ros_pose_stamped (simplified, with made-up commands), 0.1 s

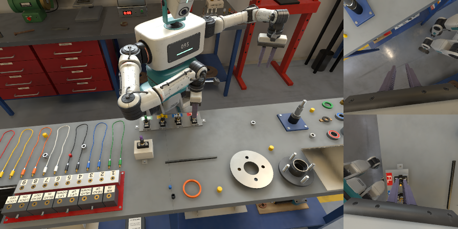R 345 -98 59, 0 0 -100, 73 -68 0, 13. L 360 400 142, 0 0 -100, -79 -61 0, 34. Base. Camera 839 -594 797, -55 40 -73, 61 79 -3
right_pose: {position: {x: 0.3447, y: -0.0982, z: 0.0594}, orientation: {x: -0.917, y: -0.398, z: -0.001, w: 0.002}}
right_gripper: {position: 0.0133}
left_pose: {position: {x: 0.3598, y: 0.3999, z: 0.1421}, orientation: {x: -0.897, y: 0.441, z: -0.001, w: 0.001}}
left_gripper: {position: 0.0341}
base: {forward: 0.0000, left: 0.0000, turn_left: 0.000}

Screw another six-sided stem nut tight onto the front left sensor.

right_pose: {position: {x: 0.3449, y: -0.0984, z: 0.0592}, orientation: {x: -0.924, y: -0.382, z: -0.001, w: 0.002}}
right_gripper: {position: 0.0002}
left_pose: {position: {x: 0.3598, y: 0.3997, z: 0.1421}, orientation: {x: -0.897, y: 0.441, z: -0.001, w: 0.001}}
